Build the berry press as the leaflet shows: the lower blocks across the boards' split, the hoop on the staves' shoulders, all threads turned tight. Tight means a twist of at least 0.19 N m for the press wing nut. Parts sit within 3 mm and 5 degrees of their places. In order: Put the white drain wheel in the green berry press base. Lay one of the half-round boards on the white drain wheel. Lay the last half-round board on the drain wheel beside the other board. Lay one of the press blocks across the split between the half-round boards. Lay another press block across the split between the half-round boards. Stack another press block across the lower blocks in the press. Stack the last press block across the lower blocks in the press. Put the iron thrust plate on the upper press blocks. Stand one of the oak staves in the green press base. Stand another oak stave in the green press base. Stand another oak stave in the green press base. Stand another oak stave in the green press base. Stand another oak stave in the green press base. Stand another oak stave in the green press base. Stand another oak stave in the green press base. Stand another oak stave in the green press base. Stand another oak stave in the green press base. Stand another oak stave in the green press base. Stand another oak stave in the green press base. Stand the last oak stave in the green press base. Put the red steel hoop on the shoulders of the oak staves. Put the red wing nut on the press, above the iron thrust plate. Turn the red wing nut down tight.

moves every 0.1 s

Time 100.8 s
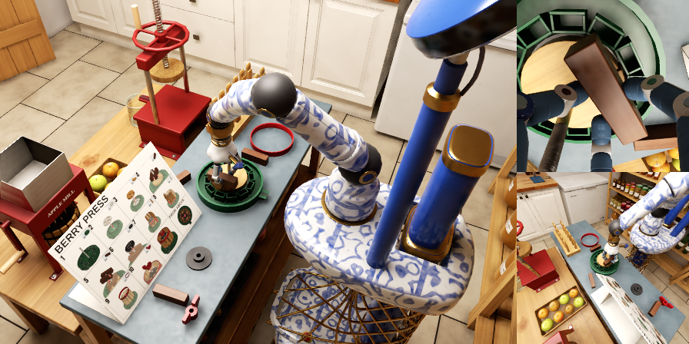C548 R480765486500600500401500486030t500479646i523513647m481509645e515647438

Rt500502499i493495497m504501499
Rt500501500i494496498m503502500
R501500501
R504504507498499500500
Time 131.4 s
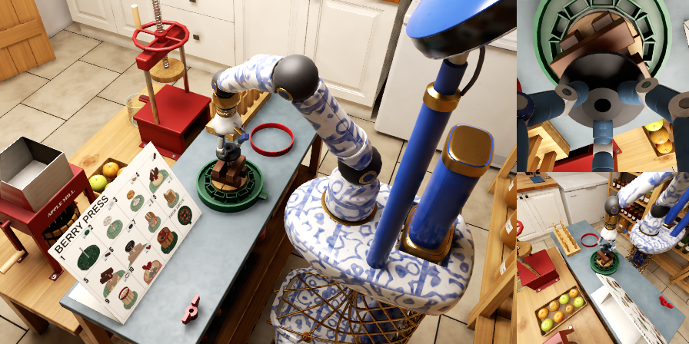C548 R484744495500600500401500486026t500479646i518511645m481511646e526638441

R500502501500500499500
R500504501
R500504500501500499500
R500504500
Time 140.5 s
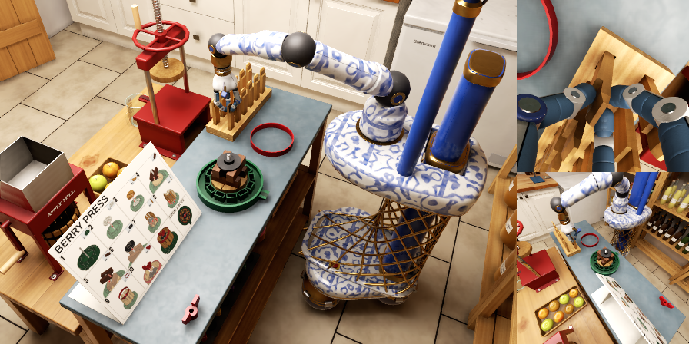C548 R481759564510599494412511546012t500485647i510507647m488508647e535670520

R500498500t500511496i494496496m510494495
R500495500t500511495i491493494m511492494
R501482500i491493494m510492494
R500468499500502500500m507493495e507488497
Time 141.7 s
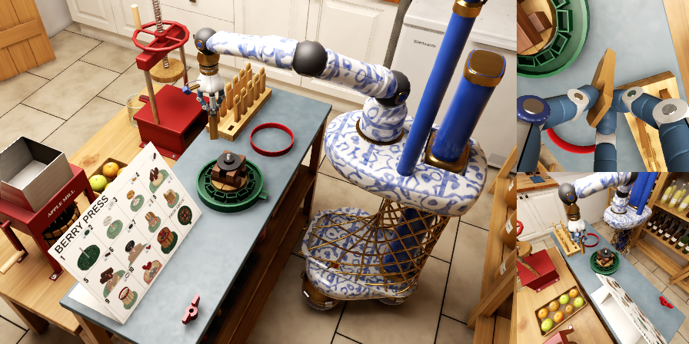C548 R469739530501600491490510599005t500488647i507507645m494507645e541667501

R479507444499547501500e503515473
R480507443499546502500e504516473
R485507441499544502500e507515471
R493506441499540501500e510513470
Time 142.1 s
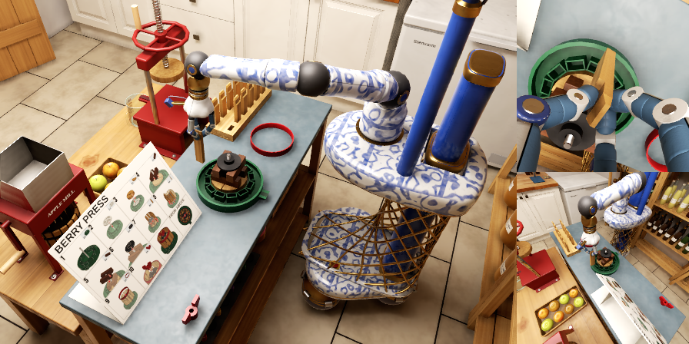C548 R461743505495600492556509582005t500488647i507507645m494507645e543674489

R506505446499529501500e516506468
R516506455499518501500i496492497m505491496
R518508470499509500500
R515510483
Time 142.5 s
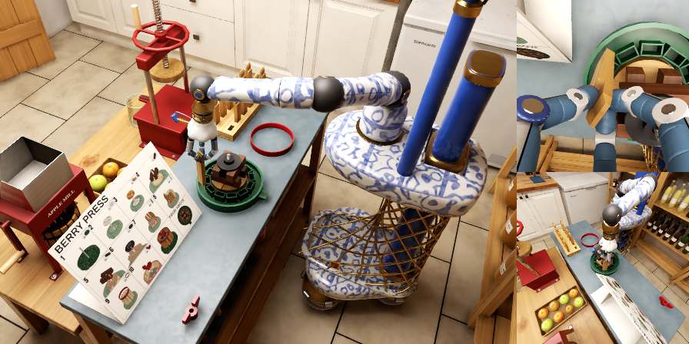C548 R466746486492600494579510561005t500487647i507506645m494506645e551675477

R509508492500500500500
R504503497
hold
hold
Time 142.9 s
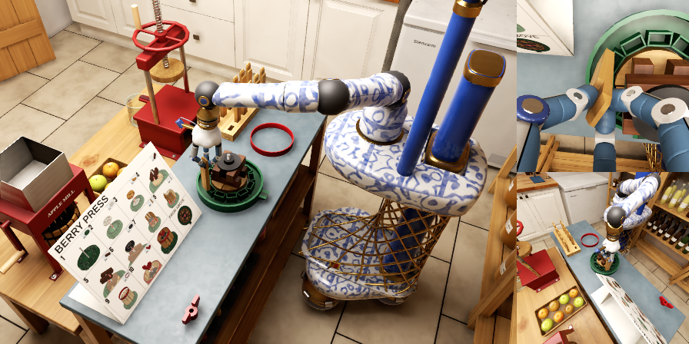C548 R468748483492600494579510561005t500487647i507506645m494506645e553675474

hold
hold
R502500501t500511495i497493497m504491496
R504500502
R505500503
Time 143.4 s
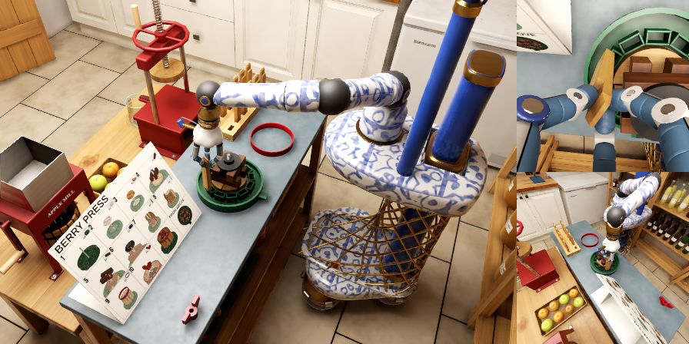C548 R470748484492600494579510561005t500487647i507506645m493506645e554675474

R505501503
R505501502t500510495i493494495m507494495
R505501502
R505501503
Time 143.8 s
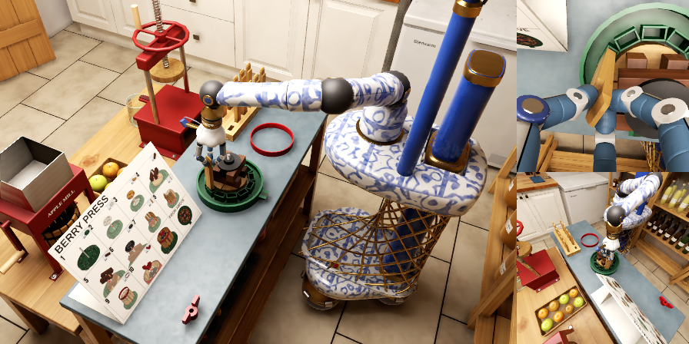C548 R472749485492600494579510561005t500487647i507506645m494506645e555673473

R503503502
R501504501
R500505501
R500505501
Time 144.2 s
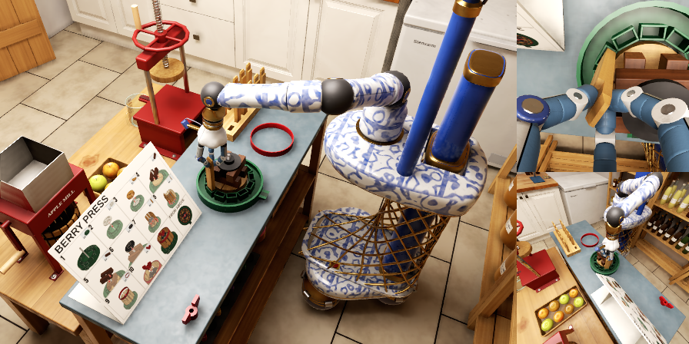C548 R472751485492600494579510561005t500487647i507506645m494506645e555674473

R500505500
hold
hold
hold
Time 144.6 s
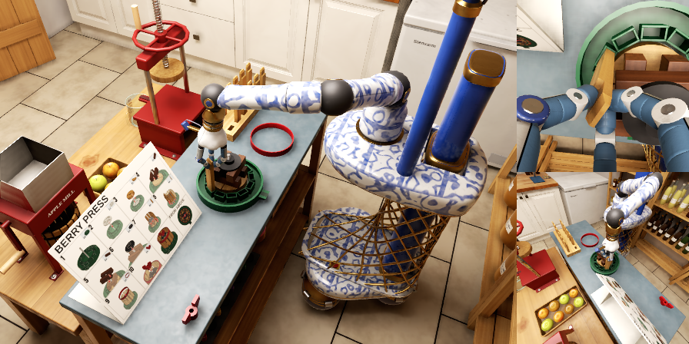C548 R472752485492600494579510561004t500487647i507506645m494506645e555674472

R500506500t500506497i496496497m504496497
R499512501t500501500i499499500m501499500
R499512501t500499500i501500500m499500500
R500508500t500499500i501501500m499501500e499507497
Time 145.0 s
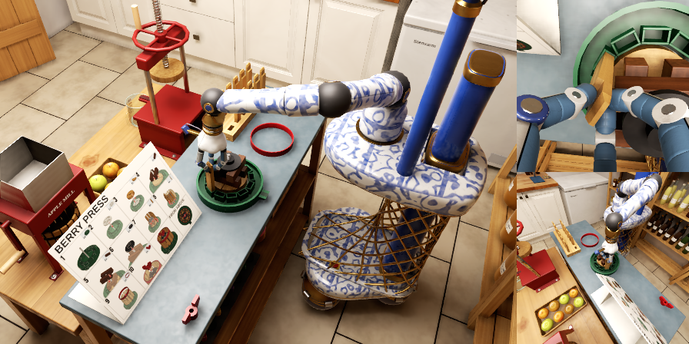C548 R472756486492600494579510561007t500485648i508507645m493507645e554676472

R501504500t500498499i502501499m498501499
Rt500498500i503501500m497501500
Rt500493499i508503500m492503500
Rt500495499i508503501m491503501
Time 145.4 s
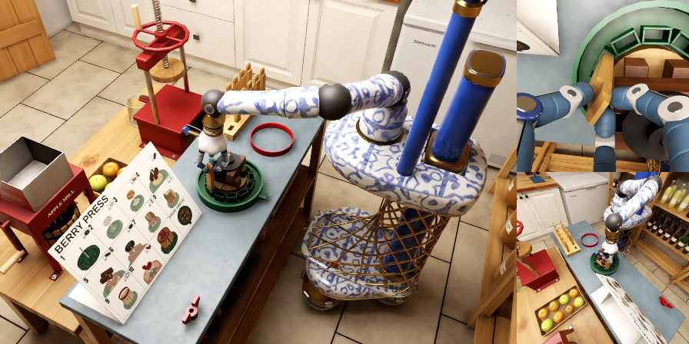C548 R472757486492600494579510561016t500481647i512509645m488509645e554677472

Ri507502501
R500493500t500499500i505502501m495502501
R500477500t500497500i505502501m495502501
R500464503500499500500
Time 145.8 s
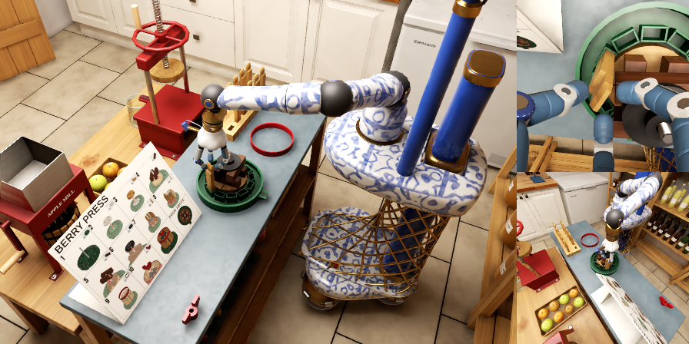C548 R472750486492600494578510561028t500477646i519511646m481511646e555675472

R500460511500496500500
R500465524500489499500
R499478540500479499500e490487522
R498493552501470499500
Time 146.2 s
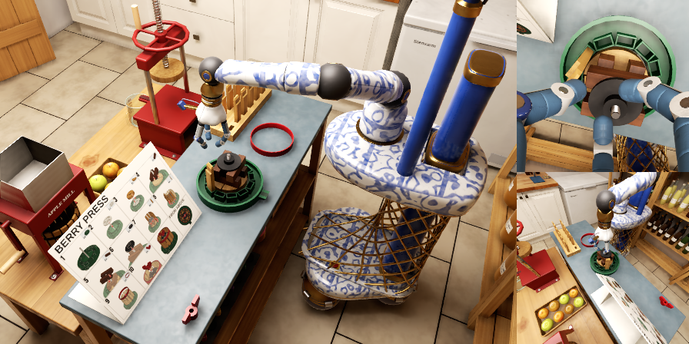C548 R471738499494600492562510578031t500476646i520512646m480512646e554667479

R498503558501463499500
R498508560501458499500
R498508560501456499500e478502538
R498508560501454500500e479505539
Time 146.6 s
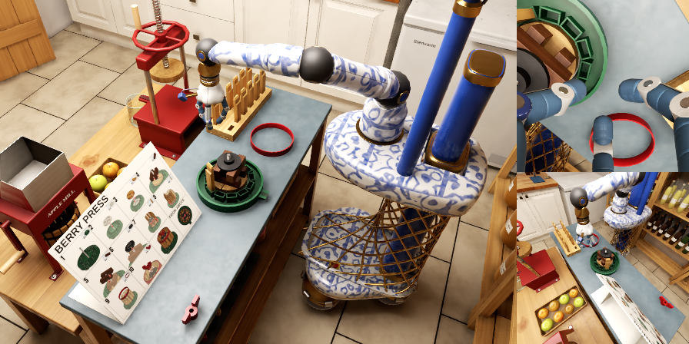C548 R470741525500600490503510599031t500476646i520512646m480512646e544666495

R498508560501454500500e480507541
R498507560501454499500e482509543
R498507559501456499500e484511544
R499507558500459499500e487514543
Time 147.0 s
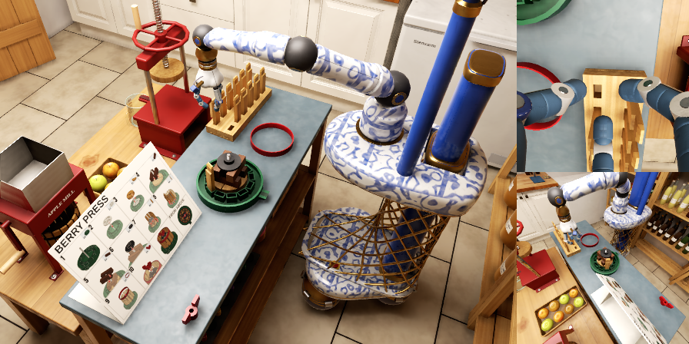C548 R469744551506600492440510579031t500476646i520512646m480512646e536670514

R500507554500464500500
R500509546500470500500
R500512533501478500500
R500512521501486500500
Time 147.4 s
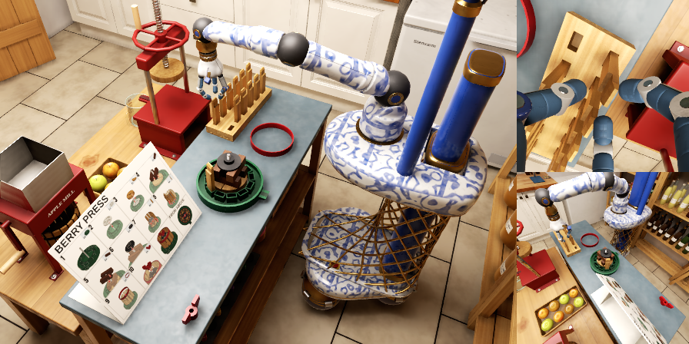C548 R468749569509600495413510549031t500476646i520512646m480512646e532676529

R500507509
hold
R500499499500500500500
hold
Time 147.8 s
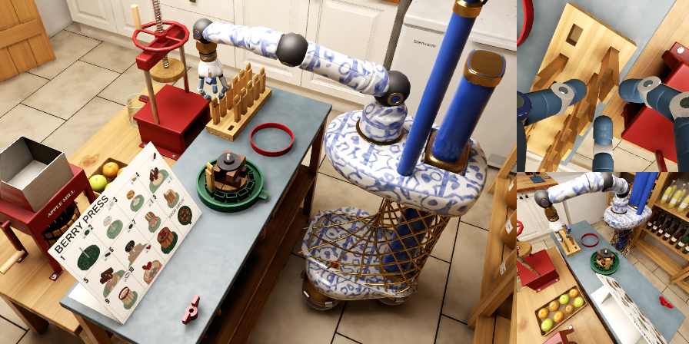C548 R468750570509599495412510546031t500476646i520512646m480512646e532677531

hold
R497512502t500504500i496498500m503498500
R495524503500499499500m504497500
R496524503t500504500i496497500
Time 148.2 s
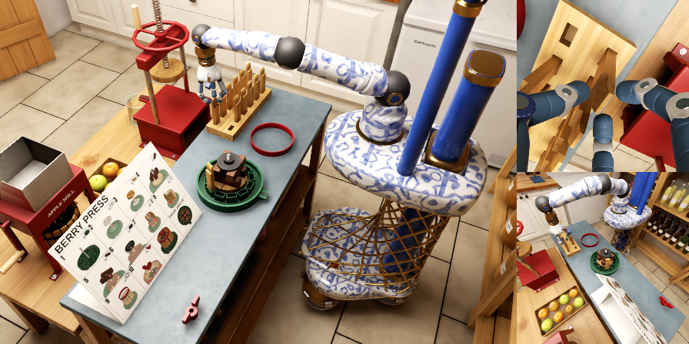C548 R467756571510599495412511545025t500479646i518510647m482510647e530681533

R499517501t500504500i496497500m504497500
Rt500504500i496497500m504498500
Rt500504500i496498500m504498500
Rt500504500i495498500m504498500
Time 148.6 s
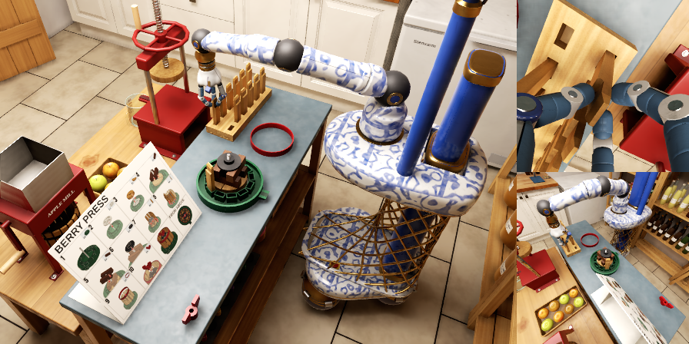C548 R467759571510599495412511545015t500484646i513508647m486508647e530683533

Rt500504500i495498500m504498500
Rt500504500i495497500m504497500
R500500500t500499500i500499500m505497500
Rm505497500
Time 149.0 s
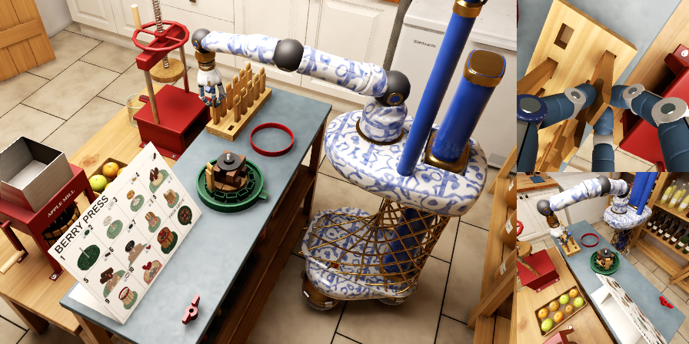C548 R467759571510599495412511545010t500484647i510507647m490506647e530683533

R500499500m506496499
R500495500500501500500t500505498i496497498m503498498
R500483500500502500500t500509497i491495496m505496496
R501469498500505500500t500512495i488493493m507494494
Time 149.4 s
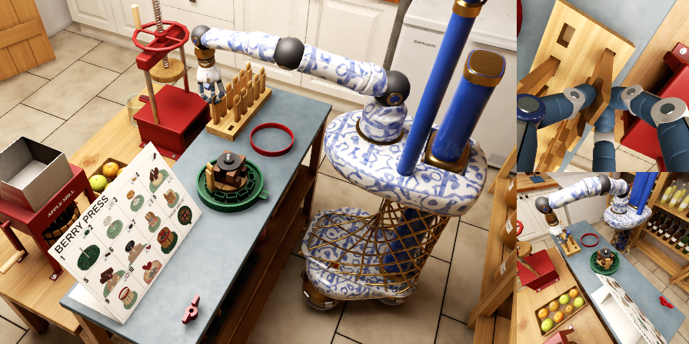C548 R467754571510599495413511547006t500485647i508506646m493505646e530682534

R501457491500518501500i490493494m508493494e506481493
R501452482499532501500i493493495m507492494e507479487
R501462467499540501500i494493496
R501475454500544501500t500509496
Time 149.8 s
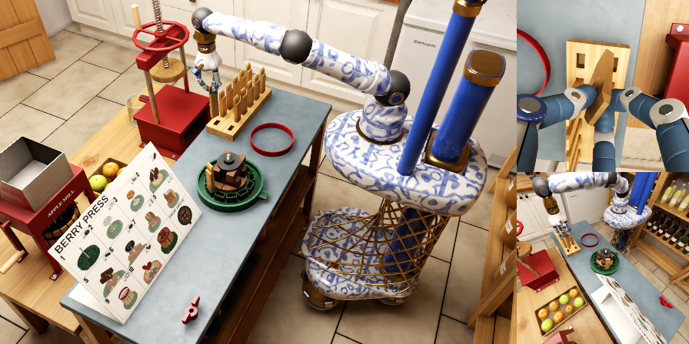C548 R467737560505600491446510583004t500486647i506505645m494505646e534672527

R501489447500546500500
R500498446499548500500
R499504448499548500500i495492496m506492496e513495456
R499507448500548500500e513501454
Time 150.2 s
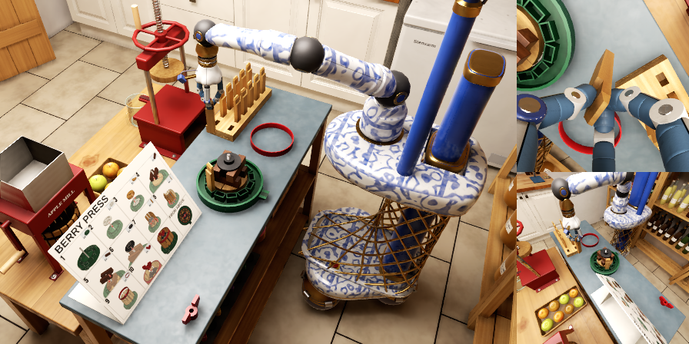C548 R467736537499600490514510598004t500485647i507505645m494505646e539666508

R499509448500548501500e513503456
R498509447499548501500e515505458
R498509446499548501500e515508460
R499510445499547500500i491494495m509494494e515512461
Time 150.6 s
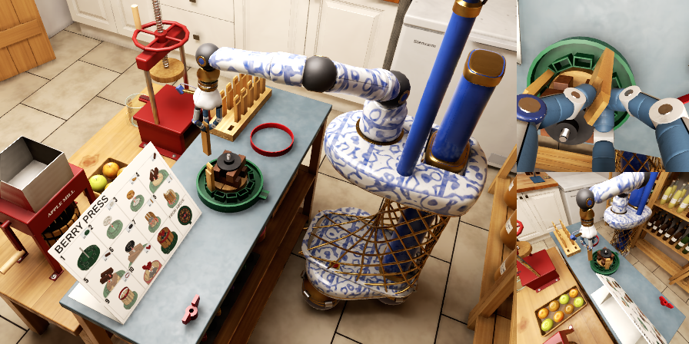C548 R467741513492600494577510564004t500485647i507505646m494505646e546668489

R500511447499542500500e514515465
R500511451499536501500
R500512465499527501500
R500513480500518500500
